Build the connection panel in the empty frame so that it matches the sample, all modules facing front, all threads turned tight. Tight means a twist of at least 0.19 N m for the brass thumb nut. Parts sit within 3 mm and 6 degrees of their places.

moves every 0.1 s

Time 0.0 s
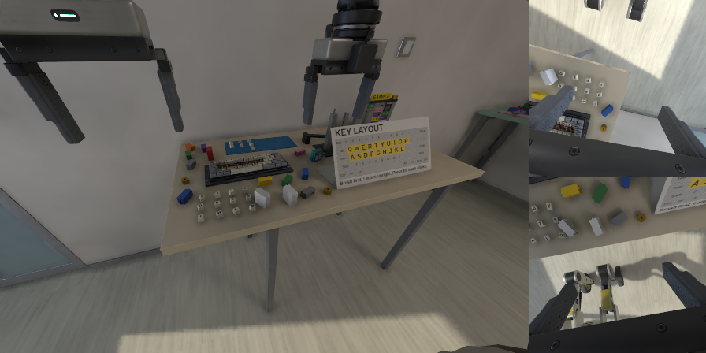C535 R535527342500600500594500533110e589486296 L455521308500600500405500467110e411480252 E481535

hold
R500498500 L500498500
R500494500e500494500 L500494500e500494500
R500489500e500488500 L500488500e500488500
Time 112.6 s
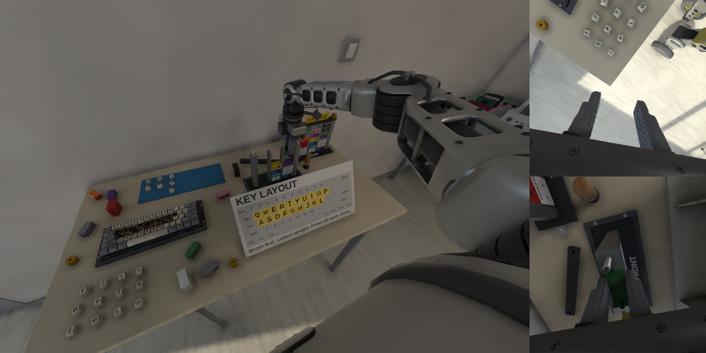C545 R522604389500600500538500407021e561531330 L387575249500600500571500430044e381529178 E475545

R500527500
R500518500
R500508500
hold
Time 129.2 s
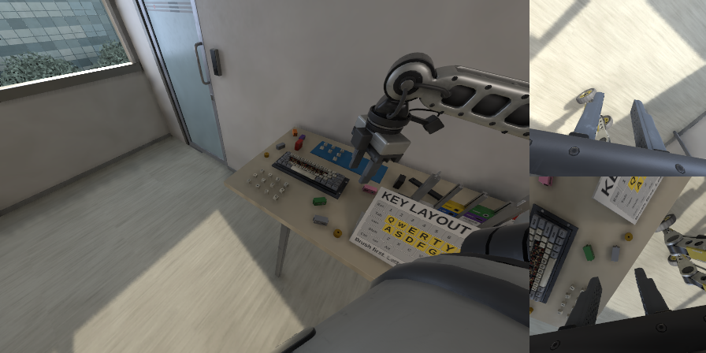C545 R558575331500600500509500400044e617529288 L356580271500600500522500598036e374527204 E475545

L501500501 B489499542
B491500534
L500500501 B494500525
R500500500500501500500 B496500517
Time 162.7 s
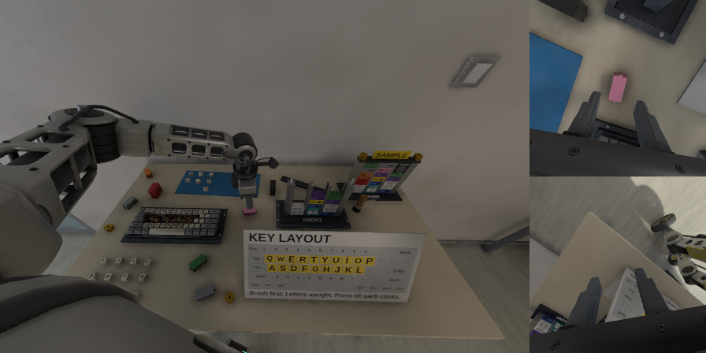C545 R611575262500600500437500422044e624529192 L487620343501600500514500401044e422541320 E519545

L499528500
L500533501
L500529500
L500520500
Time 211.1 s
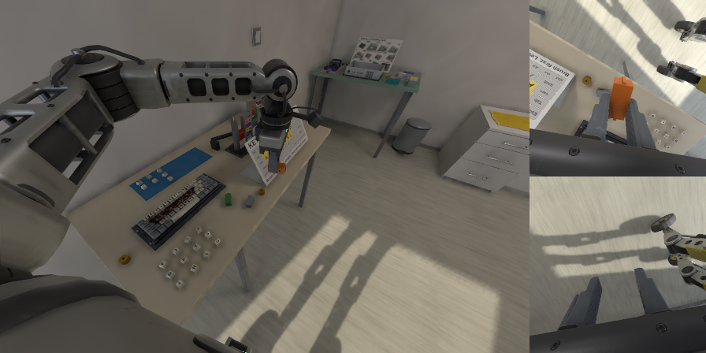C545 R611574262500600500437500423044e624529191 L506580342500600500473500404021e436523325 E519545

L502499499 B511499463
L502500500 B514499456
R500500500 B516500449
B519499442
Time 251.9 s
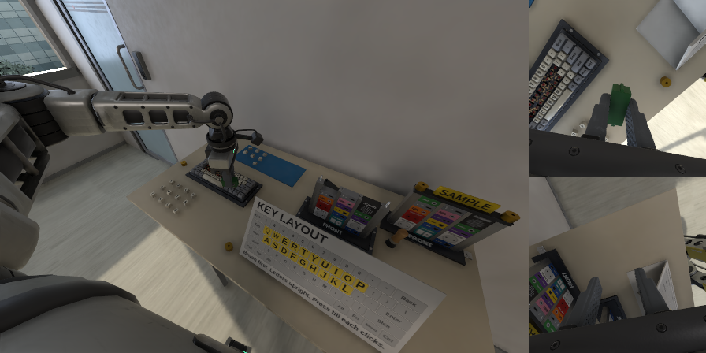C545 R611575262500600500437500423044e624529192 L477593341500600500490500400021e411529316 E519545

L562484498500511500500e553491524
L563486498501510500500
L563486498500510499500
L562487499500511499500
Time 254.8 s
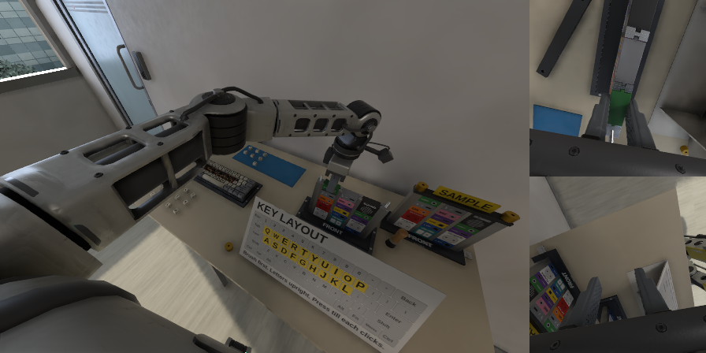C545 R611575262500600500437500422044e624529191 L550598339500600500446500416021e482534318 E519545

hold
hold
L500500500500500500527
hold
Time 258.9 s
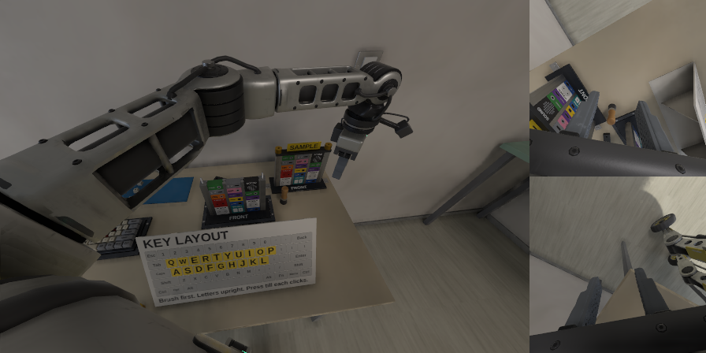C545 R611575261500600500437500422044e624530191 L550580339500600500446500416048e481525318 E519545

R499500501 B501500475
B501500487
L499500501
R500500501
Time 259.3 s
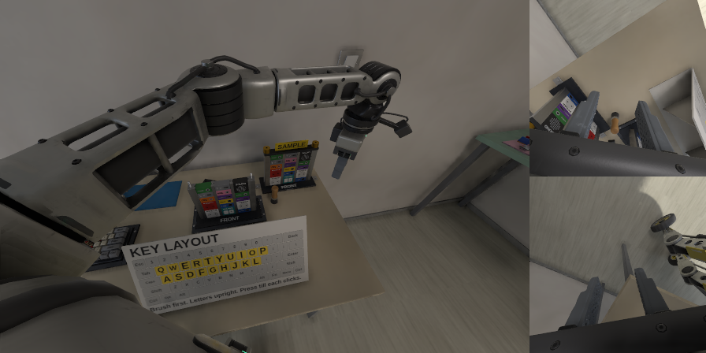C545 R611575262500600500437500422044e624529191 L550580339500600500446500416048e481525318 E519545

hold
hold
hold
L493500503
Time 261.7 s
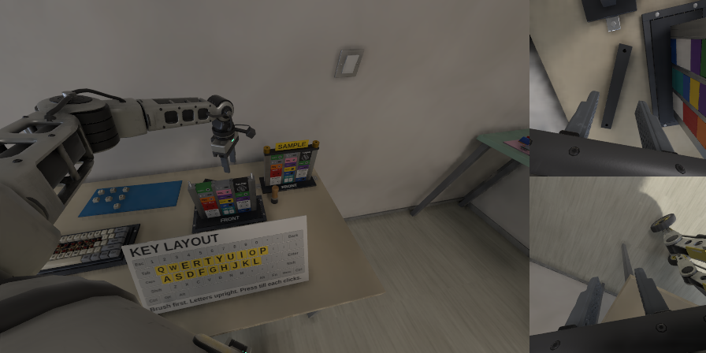C545 R611575262500600500437500423044e624529191 L468609373500600500477500403048e422536321 E519545

L500520500e503509500
L501510500
hold
hold
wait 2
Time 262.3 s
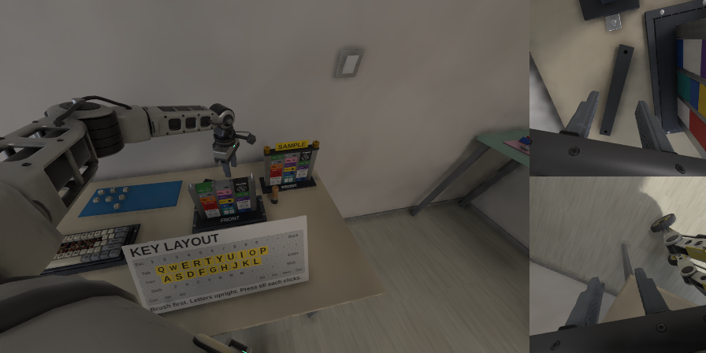C545 R611575262500600500437500422044e624529191 L468613373500600500477500403048e422539321 E519545

hold
L499499500
hold
L500499500
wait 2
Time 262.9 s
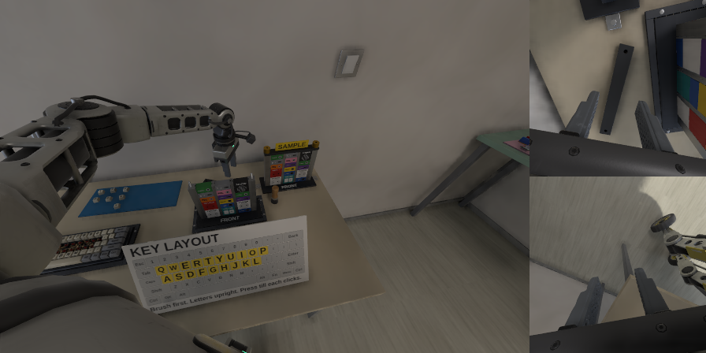C545 R611575262500600500437500422044e624529191 L468613373500600500477500403048e422538321 E519545

L500508500
L500517500
L500528500499501500500
L501536499
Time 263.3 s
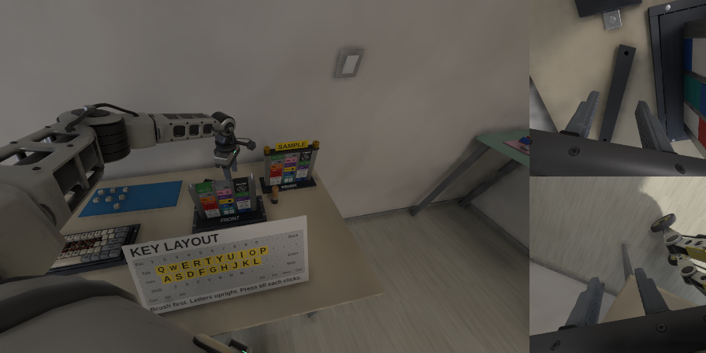C545 R611575262500600500437500422044e624529191 L468619374500600500476500403048e424542321 E519545

L501539499
L501536500
L500528500
L500519500
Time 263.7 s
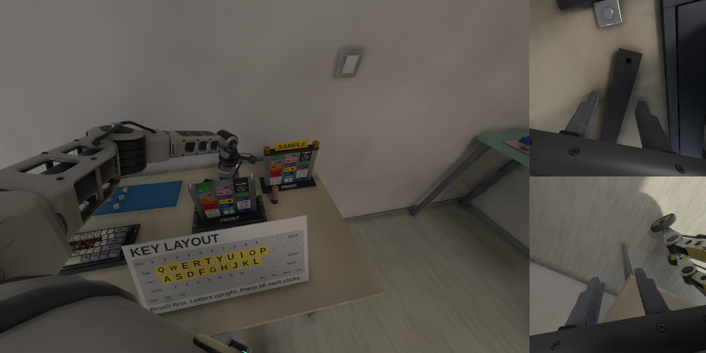C545 R611575262500600500437500422044e624529191 L468634373500600499476499403048e429549320 E519545

L500509501
hold
hold
L500500500500500500460
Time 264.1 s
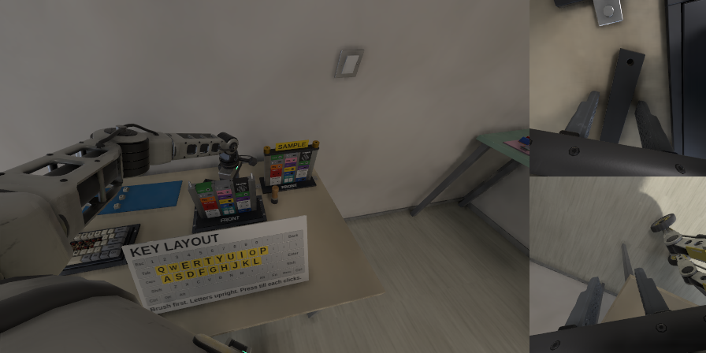C545 R611575262500600500437500422044e624529191 L468637373500600500476500403045e431551320 E519545

L500500500500500500460
L500500500500500500470
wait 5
L500499500
L500492500
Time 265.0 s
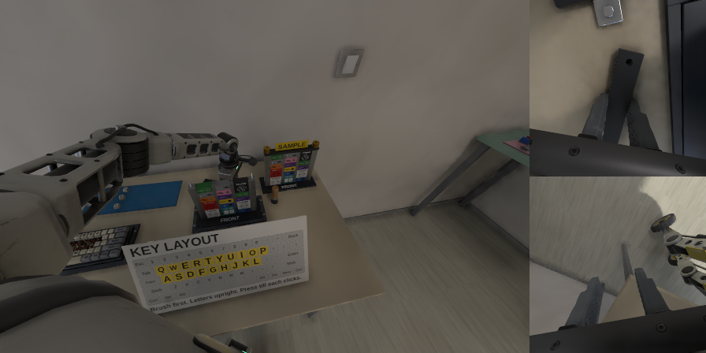C545 R611575262500600500437500422044e624529191 L468636373500600500476500403025e430551320 E519545

L500482500500499500500
L500467500500497500500
L500454500500494500500
L500443500500492500500
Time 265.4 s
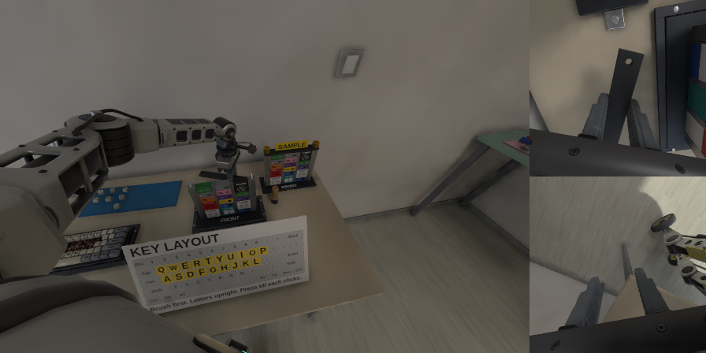C545 R611575262500600500437500422044e624529191 L468620373500600500482500402025e425544321 E519545

L500437499499491500500
L501434498499491500500
L502436494500490500500
L505442480500489501500
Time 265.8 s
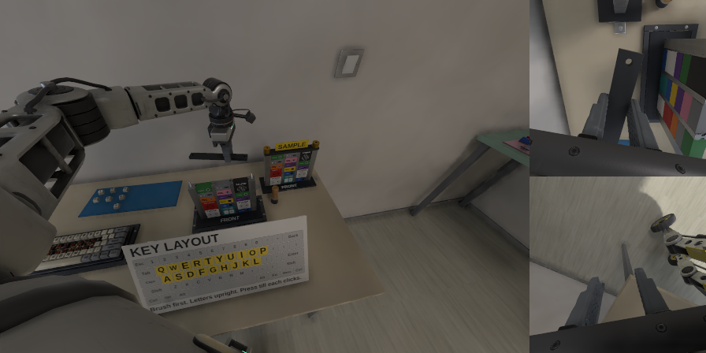C545 R611575262500600500437500422044e624529191 L469593371500600500497500400025e419532320 E519545

L509452465500488500500e483476492
L513472451499489500500
L516490442499490500500
L516502443499491500500
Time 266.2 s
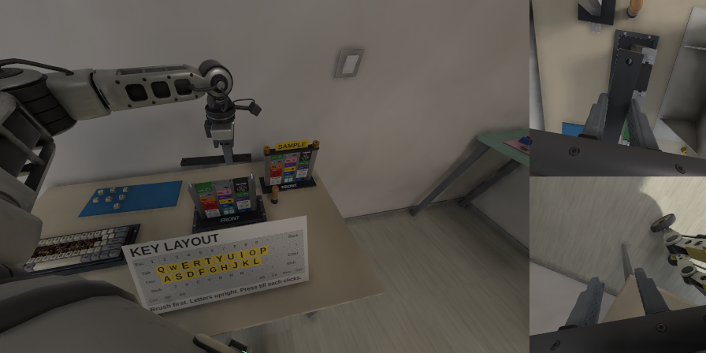C545 R611575262500600500437500422044e624529191 L475582350500600501512501401025e412525316 E519545

L514506451499493500500
L509512468499495500500
L505515484
L502511494
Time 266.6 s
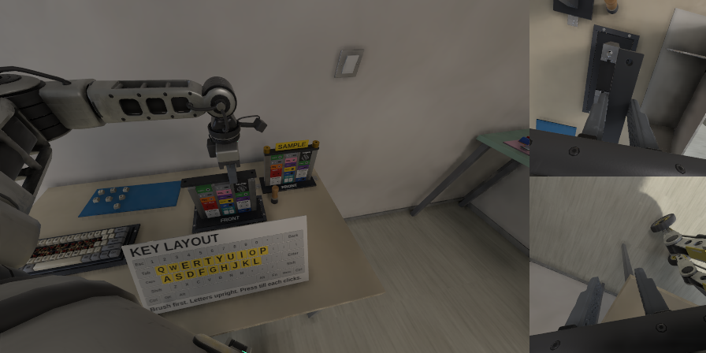C545 R611575262500600500437500422044e624529191 L478587338500600500519500402025e410527315 E519545

hold
hold
hold
L499500507
L498500513
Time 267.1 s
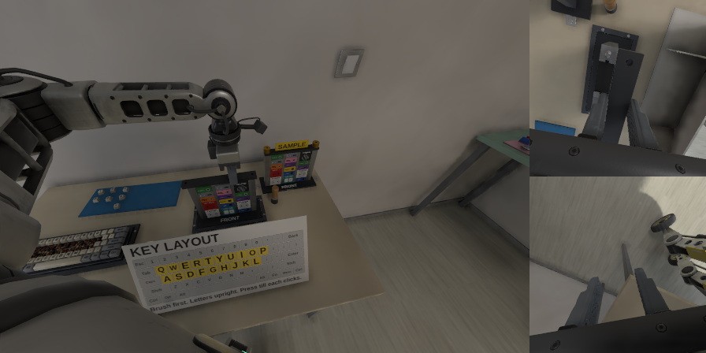C545 R611575262500600500437500422044e624529191 L478587339500600500518500402025e410527315 E519545

L497502515
L497503513
L498502508
hold
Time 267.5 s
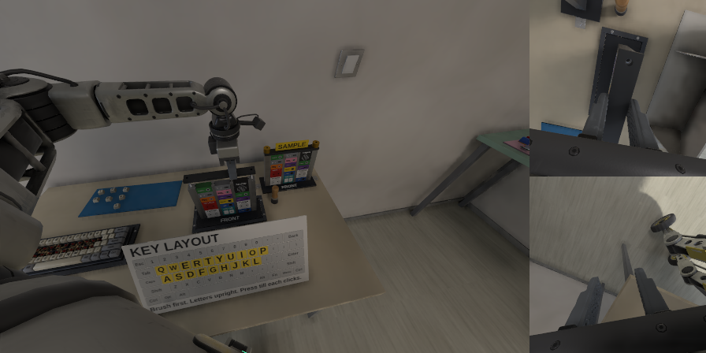C545 R611575262500600500437500422044e624529191 L477588344500600500518500402025e411528316 E519545

hold
hold
hold
L501503499
L501505499
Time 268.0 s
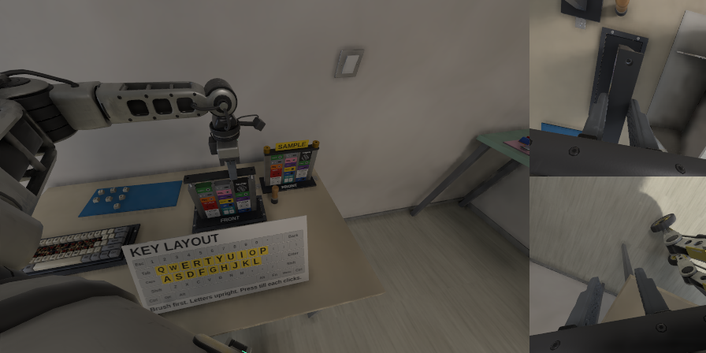C545 R611575262500600500437500423044e624529191 L477589344500600500518500402025e411528316 E519545

L500506499
L500505500
L500504500
hold
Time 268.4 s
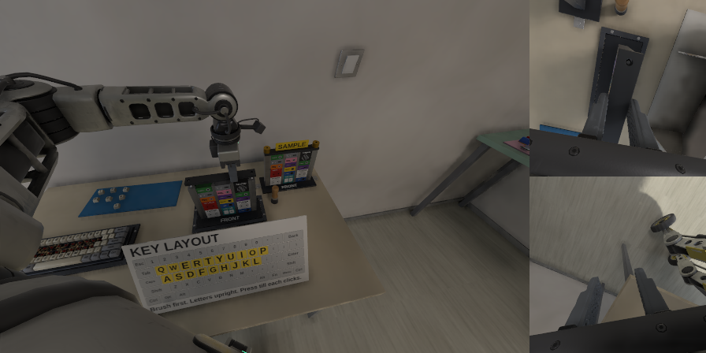C545 R611575262500600500437500422044e624529191 L477591344500600500518500402025e411529316 E519545

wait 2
L500504500
L500508500
L500509500
L500508500
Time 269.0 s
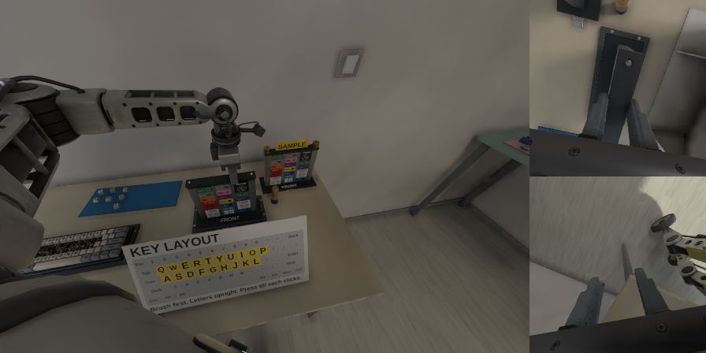C545 R611575262500600500437500422044e624529191 L477593344500600500518500402025e411530316 E519545

L500505500
L500502500
hold
hold
L500500500500500499522
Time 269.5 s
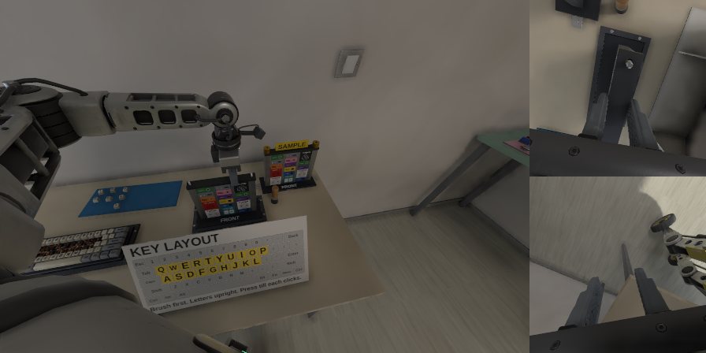C545 R611575262500600500437500422044e624529191 L477595344500600500518500402025e411531316 E519545

hold
L500500500500500500500
hold
L500499500
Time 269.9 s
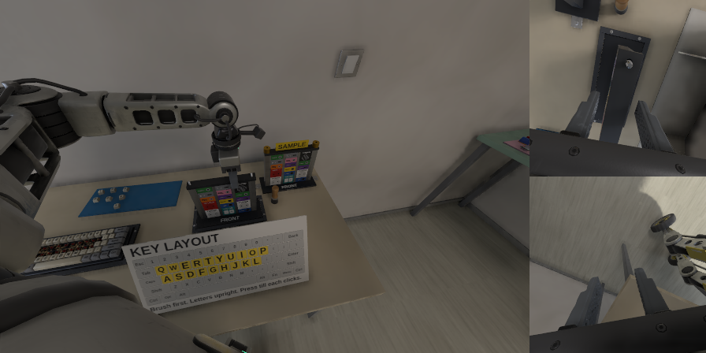C545 R611575262500600500437500422044e624529191 L477595344500600500518500402047e411531316 E519545

L500493500
L500485500
L500475500
L500469500
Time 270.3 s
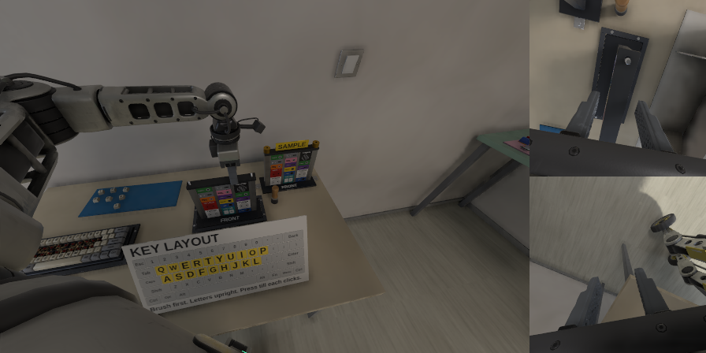C545 R611575262500600500437500422044e624529191 L477589344500600500518500402047e410529316 E519545

L500472500
L500481500e501489500
L500491500
L501497500
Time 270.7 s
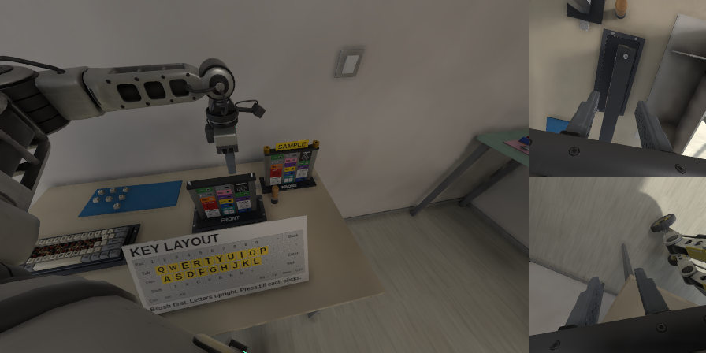C545 R611575262500600500437500422044e624529191 L477580344501600500518500402047e410524315 E519545

hold
hold
B499500501
B493500507
B481500519
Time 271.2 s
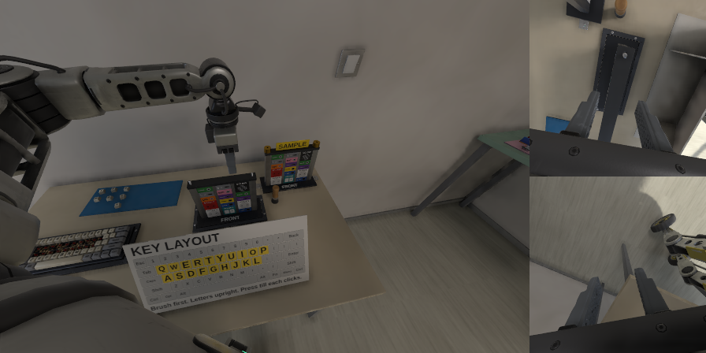C545 R611575262500600500437500422044e624529191 L477580344500600500518500402047e410524315 E519545

L498499499 B468499533
R498499498 B456498545
R499499499 L498499498 B446497554
R500500500 B440497560
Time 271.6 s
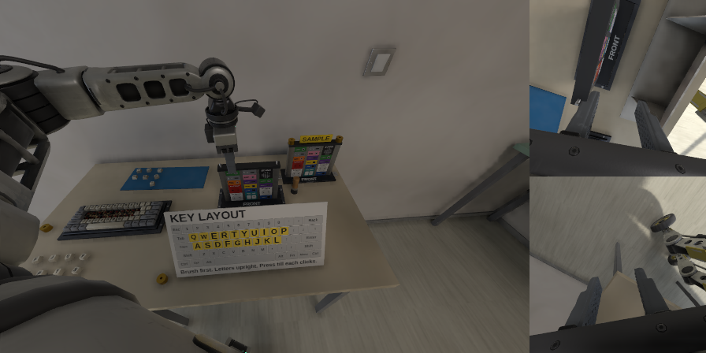C545 R611575262500600500437500422044e624529191 L477580344500600500518500402047e410524315 E519545

B438497563
R500500500 B438497562
B442497559
B448497553
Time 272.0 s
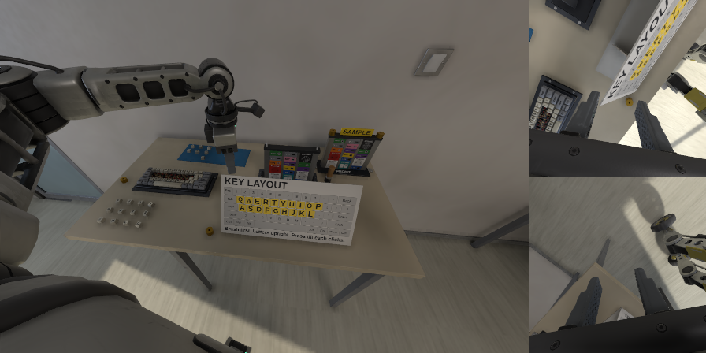C545 R611575262500600500437500423044e624529192 L477580344501600500518500402047e410524315 E519545

B457497544
B469498532
B483500518
R501501501 L502501502
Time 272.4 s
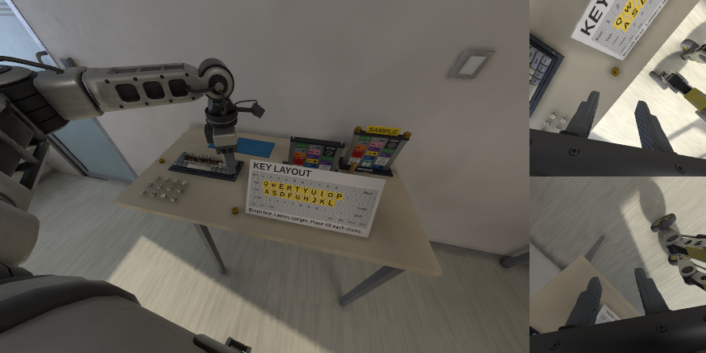C544 R611575262500600500437500423044e624529192 L477579344501600500518500402047e410524315 E519545

hold
R501500500
hold
hold
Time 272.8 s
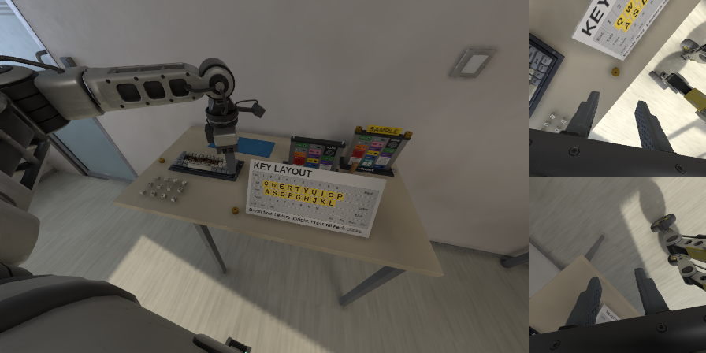C545 R611575262500600500437500422044e624529192 L477580344500600500518500402047e410524315 E519545

hold
hold
L499507500500502500500
L498516500500505500500
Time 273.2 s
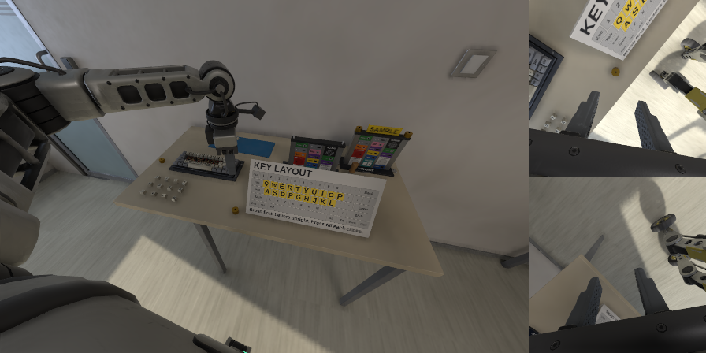C545 R611575262500600500437500422044e624529191 L477581344500600500517500401047e410525315 E519545

L497530500500508500500
L496541500500512500500
L495552500500515500500
L494558500500517500500
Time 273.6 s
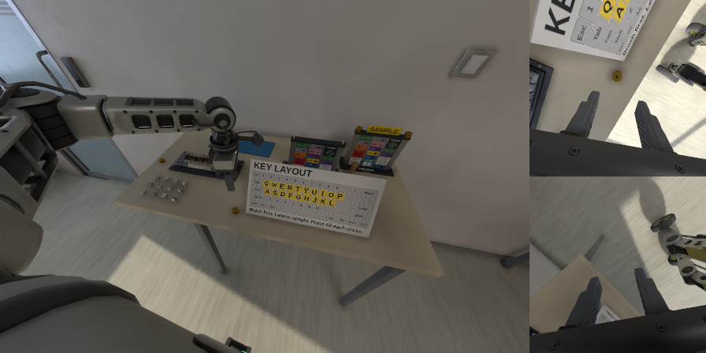C545 R611575262500600500437500422044e624529191 L475601344500600500497500400047e410531315 E519545

L495555499500516500500
L496546500501513500500
L497533500501507500500e504510501
L499521500500503500500e503505501
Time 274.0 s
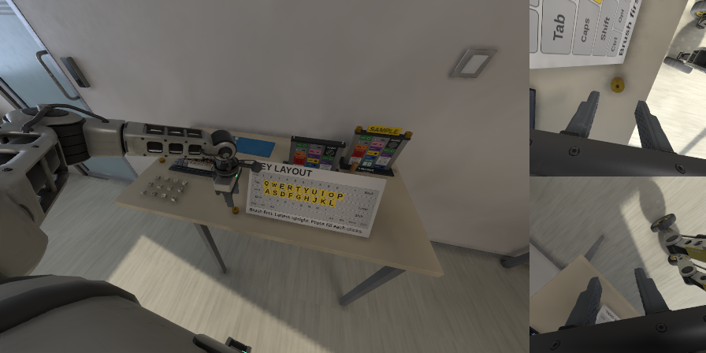C545 R611574262500600500437500422044e624529191 L473618344500600500482500402047e411539315 E519545

L500510500
hold
hold
hold
L500508500
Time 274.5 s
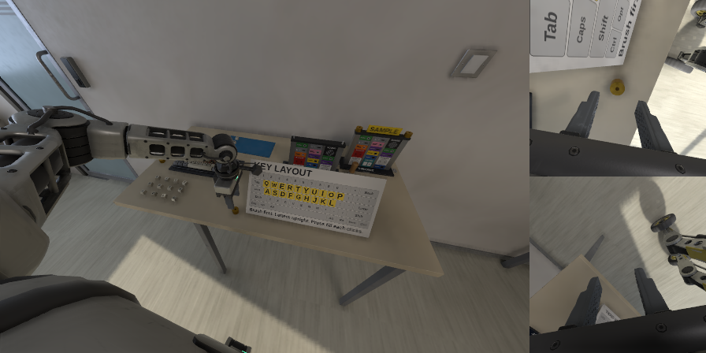C545 R611574262500600500437500423044e624529191 L473620344500600500481500402047e412540316 E519545

L500517500
L499528500
L499533500501500500500
L500529500
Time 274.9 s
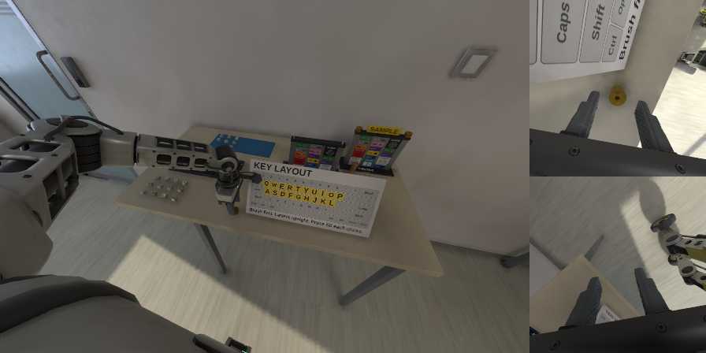C545 R611574262500600500437500422044e624529191 L473631344500600500481500402047e414544316 E519545

L500520500
L500510500
hold
hold
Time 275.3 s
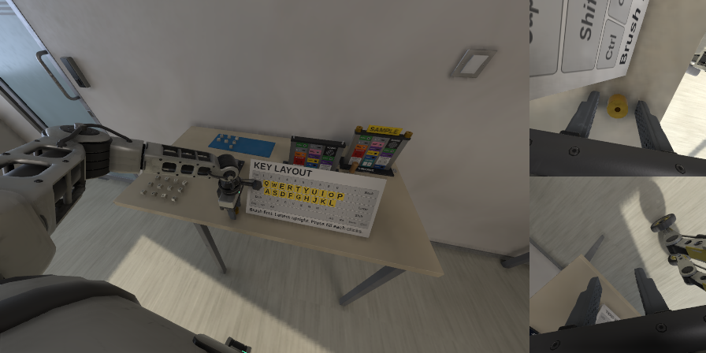C545 R611574262500600500437500422044e624529191 L473636344500600501481501402047e416547316 E519545

L500500500500500500460
L500500500500500500460
L500500500500500500464
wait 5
L500498500
